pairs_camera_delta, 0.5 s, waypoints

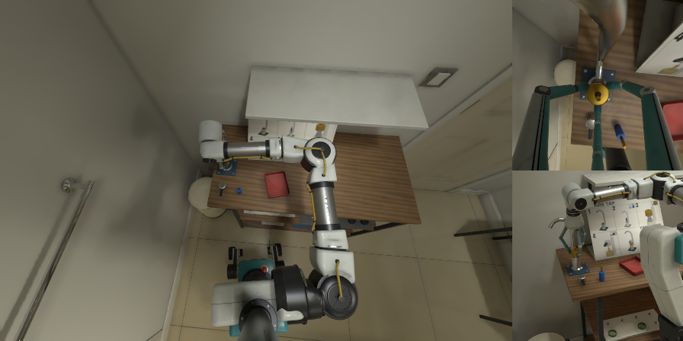R -155 -58 961, 1 25 97, 88 46 -13, 38, tips 0 -25 198, 23 12 199, -22 13 197. Camera 946, 0 -41 -91

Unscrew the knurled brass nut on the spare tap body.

position x=+1 y=+1 z=+1 rotation rx=+0.7 ry=+5.5 rz=+21.3 grip=+13 thumb thumb_x=+0 thumb_y=-10 thumb_z=+1 index index_x=+8 index_y=+4 index_z=+0 middle middle_x=-7 middle_y=+5 middle_z=+1
